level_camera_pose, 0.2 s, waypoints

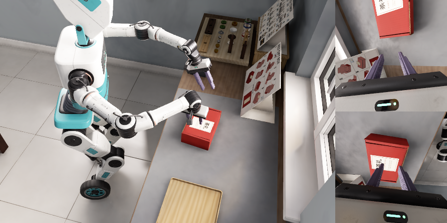R 159 1159 1009, 15 93 35, -93 1 38, 49. L 236 1126 1221, 44 88 -18, -82 47 33, 50. Base. Camera 1298, 1 74 68, 100 -2 0
R540790502515593535407501538049 L559781555544588482418547533050 B500500500

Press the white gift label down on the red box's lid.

R537785489515593535407500538050
